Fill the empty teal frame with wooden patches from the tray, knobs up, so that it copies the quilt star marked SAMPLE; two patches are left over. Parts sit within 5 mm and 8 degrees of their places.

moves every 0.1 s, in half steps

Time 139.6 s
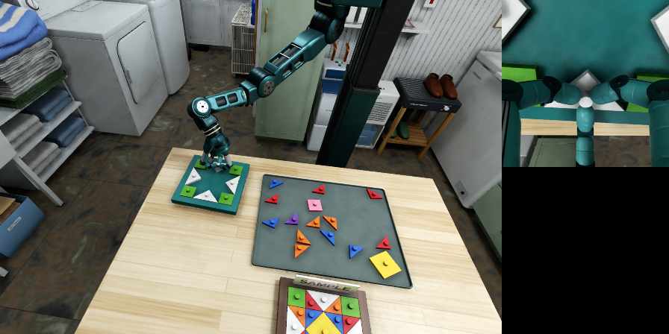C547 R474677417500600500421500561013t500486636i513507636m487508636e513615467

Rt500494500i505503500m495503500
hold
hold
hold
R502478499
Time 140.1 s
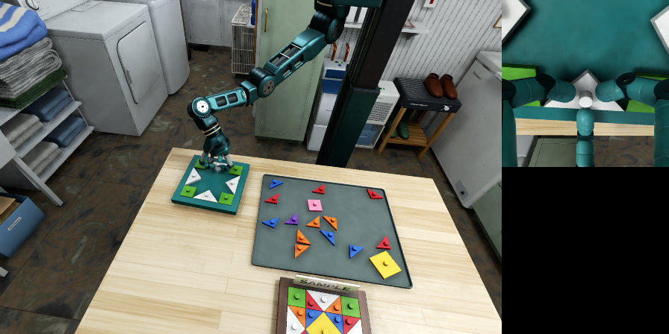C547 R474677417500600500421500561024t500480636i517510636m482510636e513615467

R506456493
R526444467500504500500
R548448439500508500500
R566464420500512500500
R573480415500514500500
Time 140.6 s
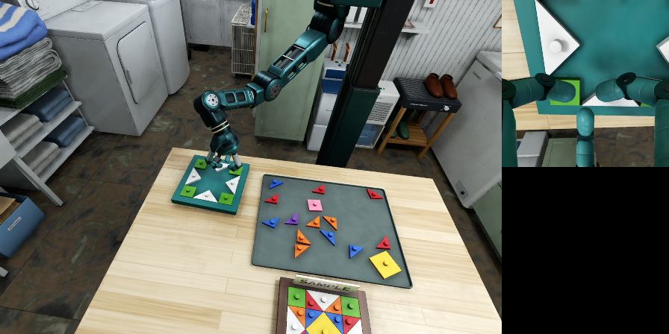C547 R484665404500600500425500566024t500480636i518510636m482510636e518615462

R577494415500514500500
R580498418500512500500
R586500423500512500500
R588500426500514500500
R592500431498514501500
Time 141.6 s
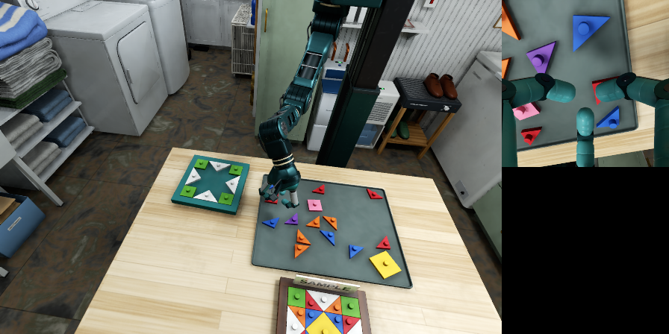C547 R531664369500600500443500582024t500480636i518510636m482510636e545618444

R604500459498512501500
R598500465500512500500
R577498473500510500500
R553500482500508500500
R527500492
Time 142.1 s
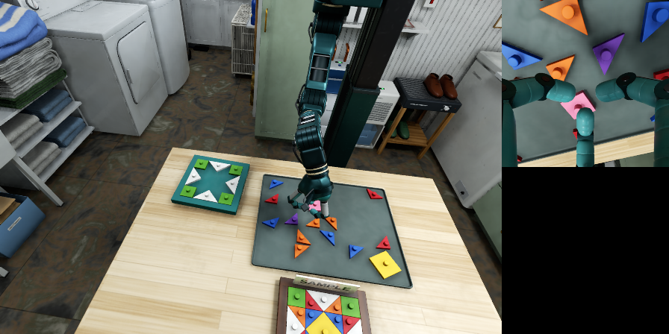C547 R551665362500600500450499587024t500480636i518510636m482510636e557618440

hold
hold
hold
B504500505
B514500520
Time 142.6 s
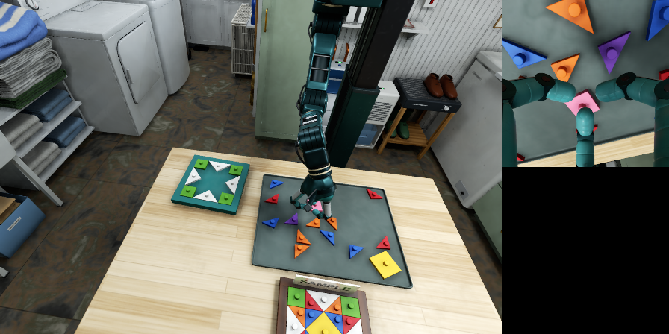C547 R553665361500600500449500586024t500480636i518510636m482510636e558619440

R500500500 B528501537
R498500501 B538501546
B540501543
B532500535
R502500499 B518500519
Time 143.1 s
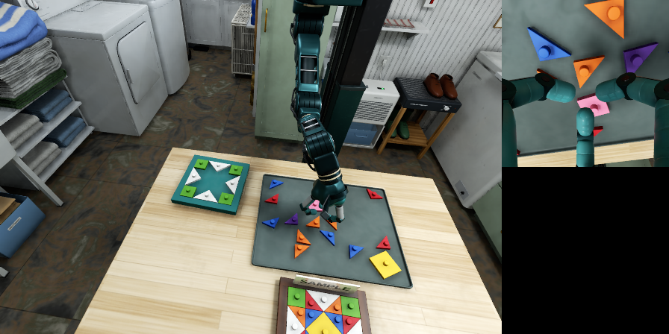C547 R559665358500600500436500577024t500480636i518510636m482510636e553619436

R506500500
hold
hold
hold
hold
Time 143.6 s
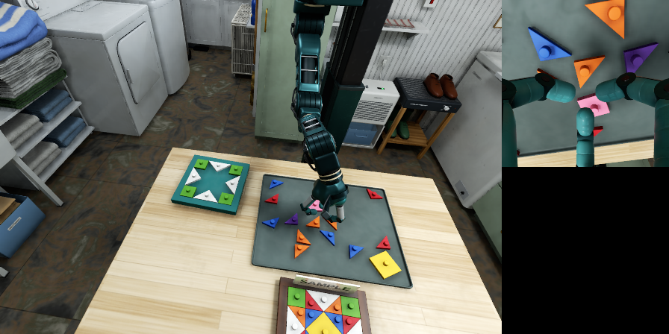C547 R559665358500600500436500577024t500480636i518510636m482510636e552619436

hold
hold
hold
hold
hold
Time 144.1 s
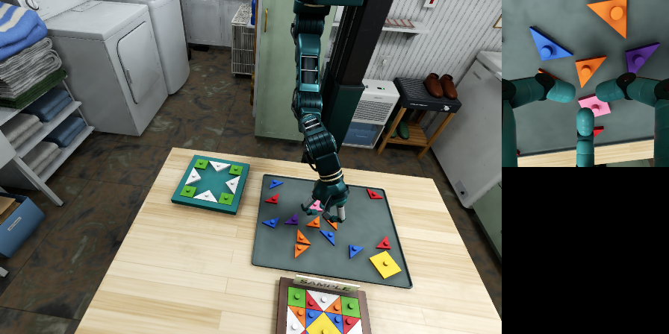C547 R560665358500600500436500577024t500480636i518510636m482510636e552619436

R498518501
R498538501
R498552501
R498552501500502500500
R498544501
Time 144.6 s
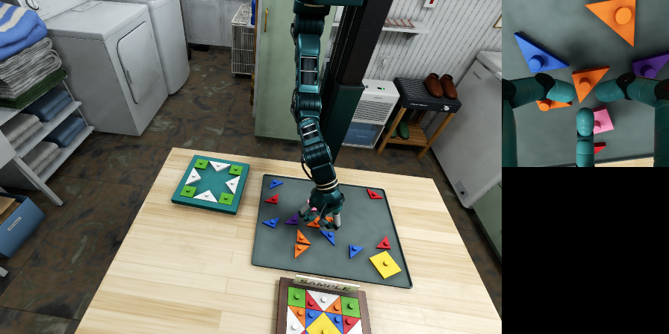C547 R559675358500600501437499578024t500480636i518510636m482510636e552620437

R500532500
R500520500
R500514500
R500512500
R500508500
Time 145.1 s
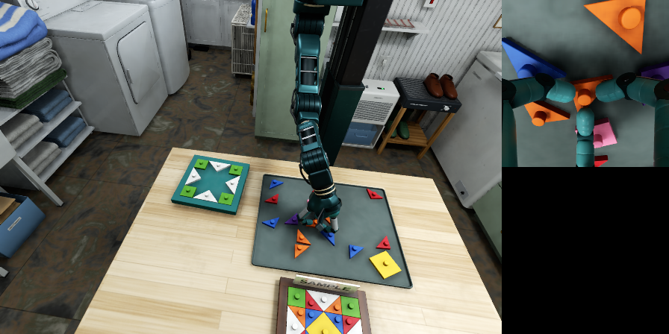C547 R559680358500600500437499578024t500480636i518510636m482510636e552621437

R500506500
hold
hold
R500498500t500503500i498499500m502499500
Rt500505500i496498500m504498500
hold
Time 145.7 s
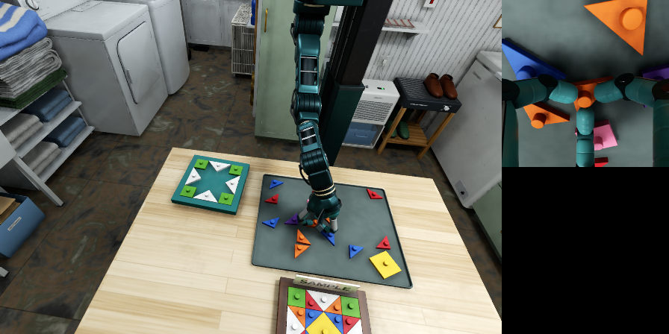C547 R559680358500600500437500578018t500484636i515509636m484509636e552621437

Rt500504500i496498500m504498500
Rt500503500i496498500m504498500
Rt500503500i496498500m504498500
Rt500504500i496498500m504498500
Rt500501498i497498497m503498497
Rt500506494i490494491m510494491
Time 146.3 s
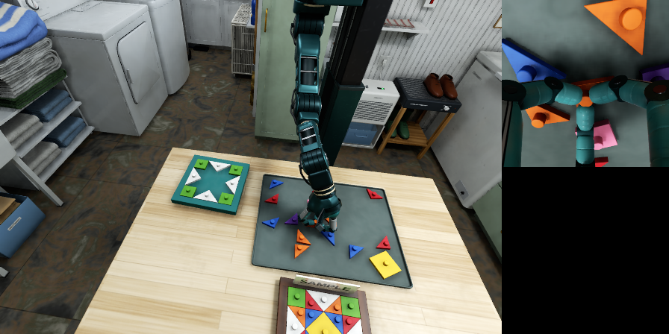C547 R559680358500600500437500578010t500487637i512507637m488507637e552621437

Rt500511491i483490485m517490485
Rt500512491i483490485m517490485
hold
hold
R500482500
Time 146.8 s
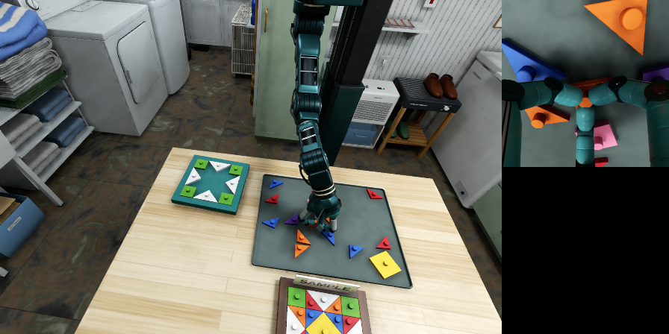C547 R559680358500600500437499578009t500488635i511506636m489507635e552621437

R496464501
R477440507
R452430514
R425440522
R409464532
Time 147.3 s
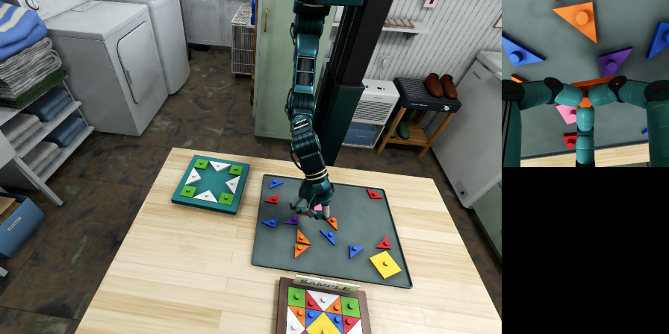C547 R548666361500600500437500578009t500488635i511506636m489507635e548622438

R400484540
R398492543502502499500
R400496546
R402500552
R406500557
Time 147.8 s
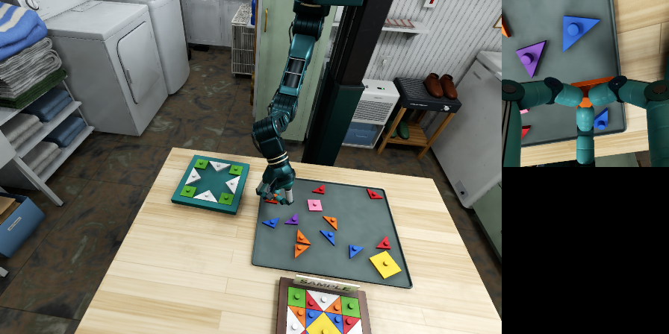C547 R523664373500600500438500578009t500488635i511506636m489507635e534627445

R407500561500502500500
R410498562
R412500567
R418500572
R419502575503502501500
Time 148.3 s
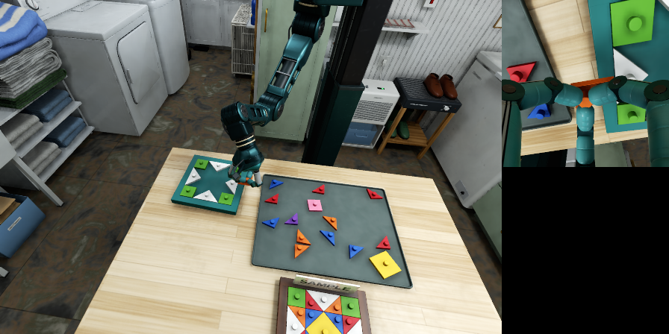C547 R500664390500600500438500579009t500488635i511506636m489507635e523633454

R423500578
R426504581
R433512579500502500500
R444522572
R462530553
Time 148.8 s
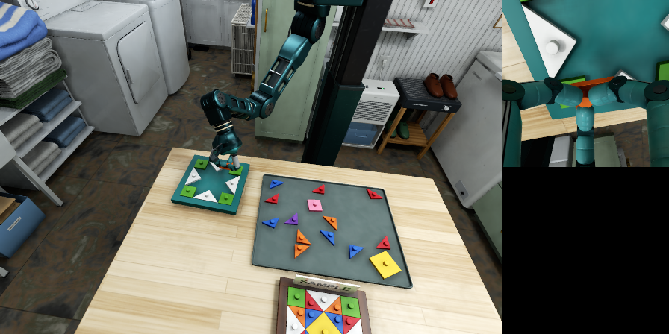C547 R484667408500600499440500580009t500488635i511506636m489507635e514637466

R480532531
R492522512
hold
hold
hold
R500508500
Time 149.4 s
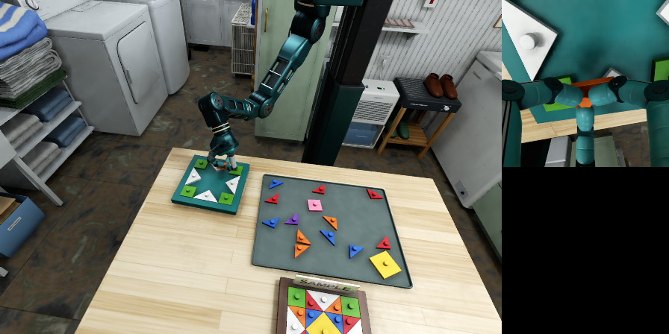C547 R482671412500600500440500580009t500488635i511506636m489507635e514639469

R502516499
R502518499
R500514500
R500512500
R500512500
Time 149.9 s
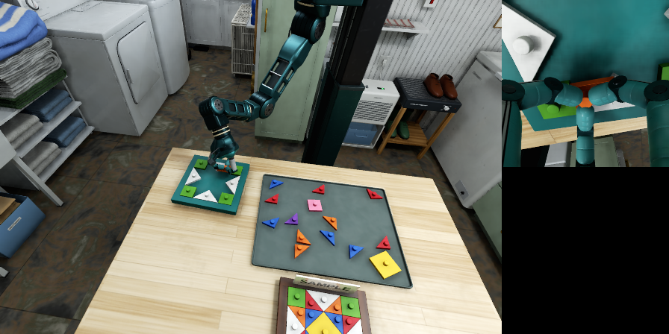C547 R482675412500600500440500580009t500488635i511506636m489507635e515641470

R500510500
R501510502
R501508504
hold
R501502502
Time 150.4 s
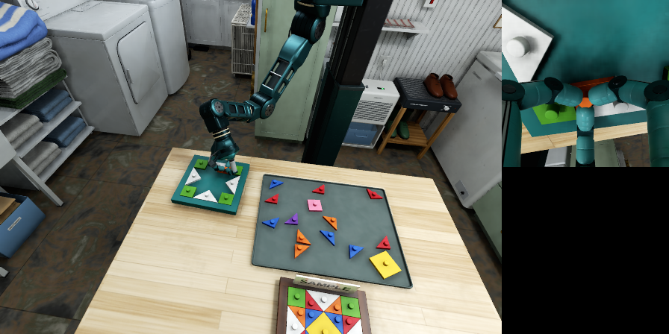C547 R482677412500600500440500580009t500488635i511506636m489507635e515641470

hold
hold
R501500502t500506496i491494493m509494493
R501498502t500500499i499500500m501500500
Rt500499500i501500500m499500500
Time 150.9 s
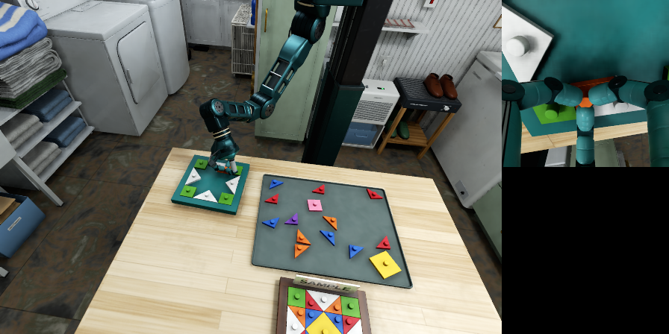C547 R482677412500600500440500580009t500488635i511506636m489507636e516641470

R500498500t500498500i502501500m498501500
Rt500498500m498501500
R502498499t500497500i502501500m498501500
Rt500495500i504503500m496502500
Rt500495501
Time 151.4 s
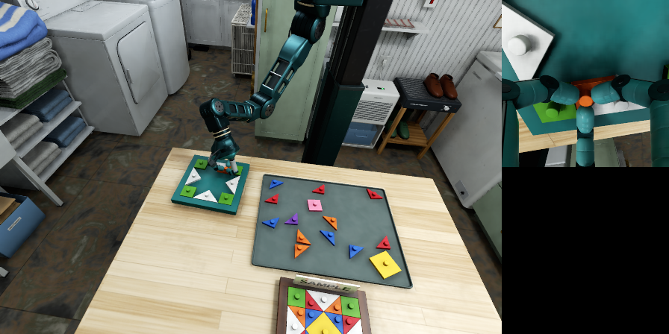C547 R482677412500600500440500580017t500483635i514508636m486508636e516641470

hold
hold
R500480500m499501501
R504458494500502500500
R523444470500510500500
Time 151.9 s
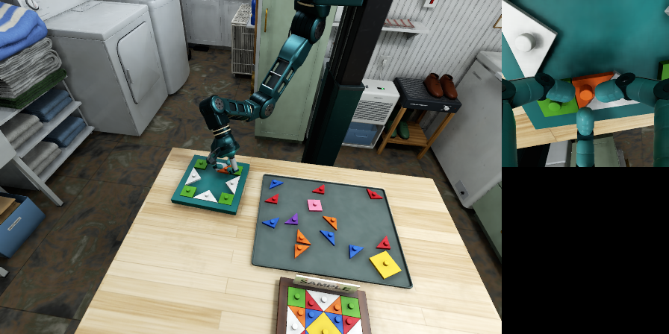C547 R482673412500600500440500580023t500480636i517510636m483510636e515640469

R548446446500520500500
R568462430500528500500
R579480425500532500500
R586492427500534500500
R590498432500536500500
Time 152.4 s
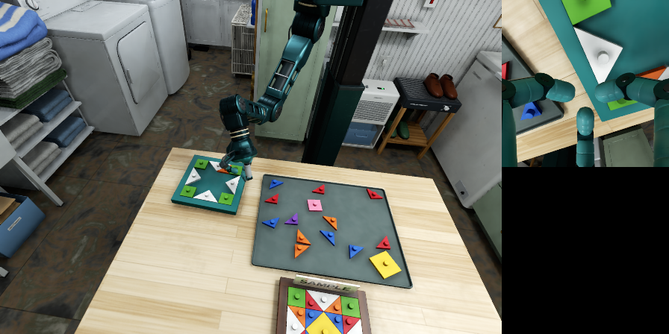C547 R499664395500600500461499592024t500480636i517510636m483510637e524638460

R593502439500536500500
R595506445498536501500
R594518454498536501500
R585530466498532501500
R559536480500522500500
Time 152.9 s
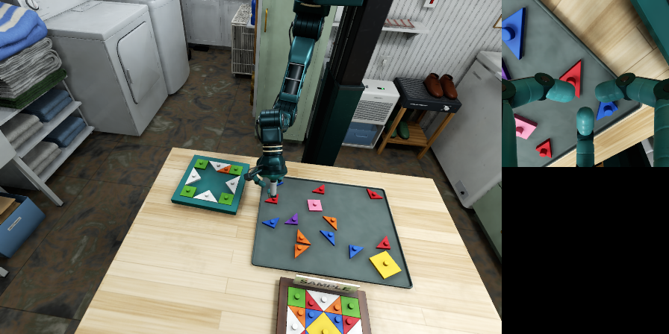C547 R520667383500600501489499599024t500480636i517510636m483510637e539641455

R529536491500510500500
R508524499
R503510501
R500500500498500501500
hold
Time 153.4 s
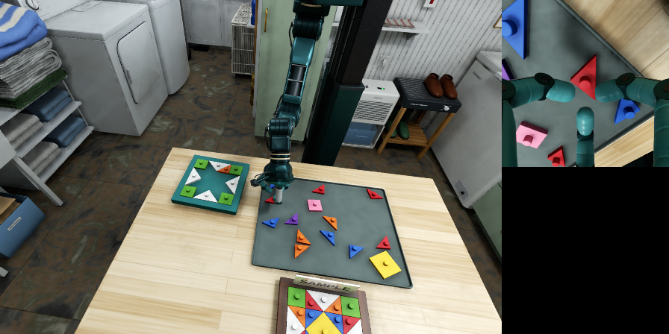C547 R526673381500600500496500600024t500480636i517510636m483510637e542643456

R500502500
R500514500
R500524500
R500530500
R500528500
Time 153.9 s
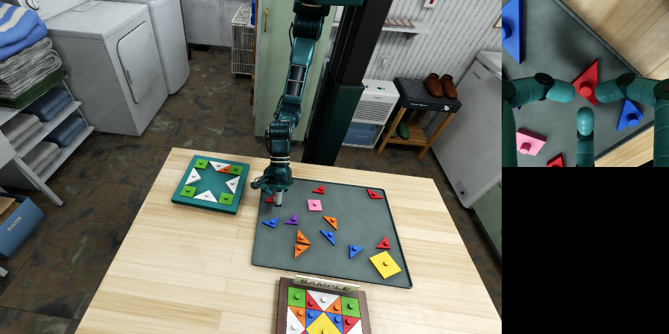C547 R526677381500600500496500600024t500480636i517510636m483510637e542644457

R500520500
R498514501
hold
hold
hold
Rt500505501i496498501m505497500
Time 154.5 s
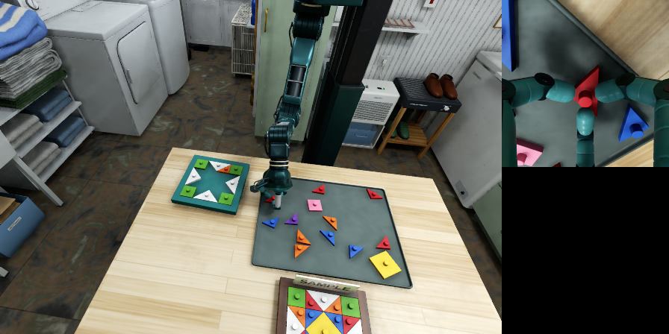C547 R526680381500600500496500600024t500480636i517510636m483510637e542644458

hold
Rt500505500i496498500
Rt500505500i495497500m505497500
Rt500504500i495497500m505497500
Rt500502500
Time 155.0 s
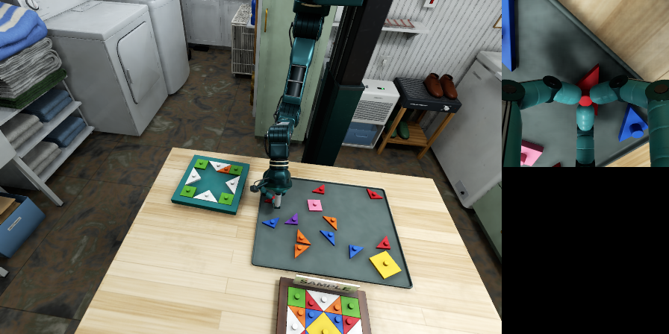C547 R526680381500600500496500600011t500487637i512507637m488507637e542644458

Rt500504496i493496494m507496494
Rt500509491i487492487m513492487
Rt500514488i482489481m518489481
Rt500513490i483490484m518490483
Rm518490484
hold
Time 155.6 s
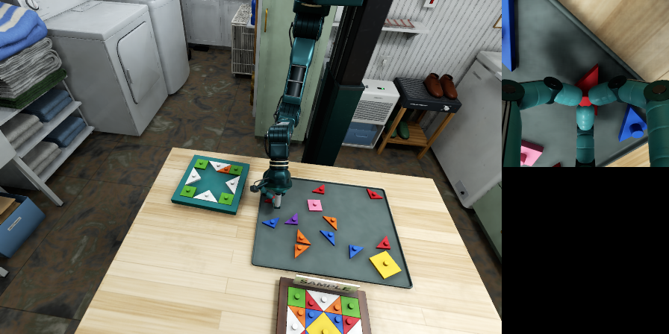C547 R526680381500600500496500600009t500487635i511506636m489506636e542644458

hold
R500484500
R498464501
R478440498
R454428496
R426438496
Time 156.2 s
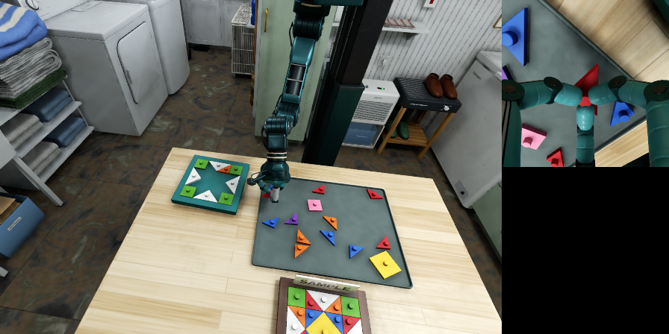C547 R522669381499600500496500600009t500487635i511506636m489506636e539641455

R405462497
R392484502
R390494507
R392498513
R393498517
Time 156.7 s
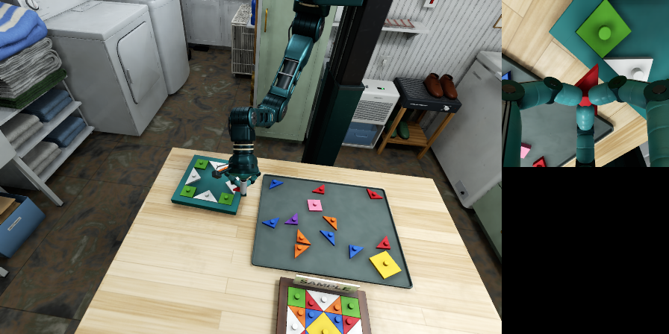C547 R496664382500600500496500600009t500487635i511506636m489506636e525632453

R393498521
R393500528
R394502531
R398506534
R405512538500502500500
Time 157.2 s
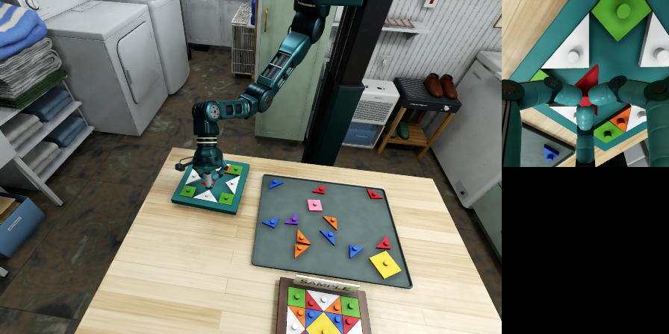C547 R471665388500600500496500600009t500487635i511506636m489506636e509622455

R414520539
R440528527
R465530515t500512491
R488520507
hold
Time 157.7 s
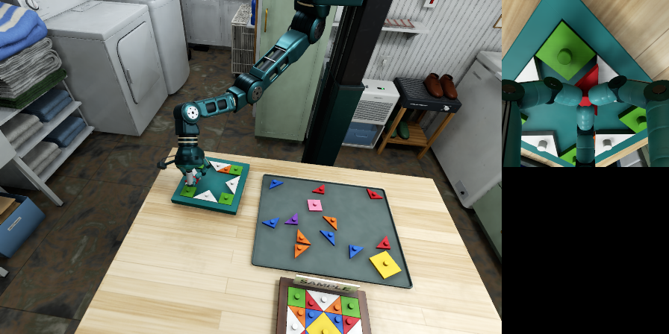C547 R455671395500600500497500600009t500487635i511506636m489506636e502616458

hold
hold
R501508497
R503514497498502501500
R503516497
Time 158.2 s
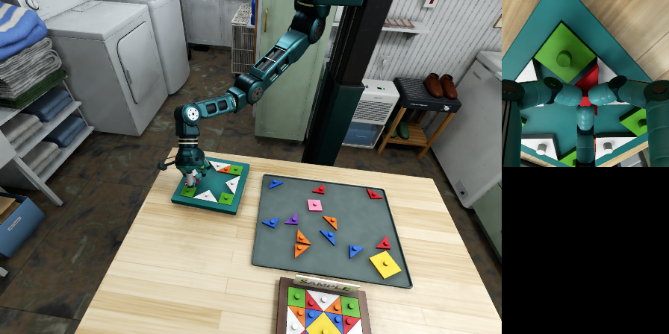C547 R455672395500600500497500600009t500487635i511506636m489506636e502617458

R500514500
R500514500
R498512501
R498510501
R496508500
